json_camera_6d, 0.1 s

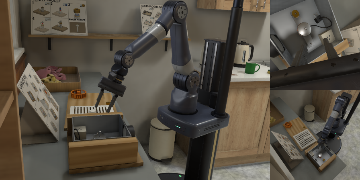R -136 73 1108, -40 91 1, -90 -40 -20, 44. Base. Camera 593, 6 -95 -31
{"arm": {"position": [-0.136, 0.073, 1.108], "rotation": [0.181, 0.086, -0.980, -0.896, -0.395, -0.200], "gripper": 0.044}, "base": [0.000, 0.000, 0.000]}

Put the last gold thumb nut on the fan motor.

{"arm": {"position": [-0.140, 0.047, 1.157], "rotation": [0.285, 0.159, -0.945, -0.821, -0.468, -0.327], "gripper": 0.044}, "base": [0.000, 0.000, 0.000]}
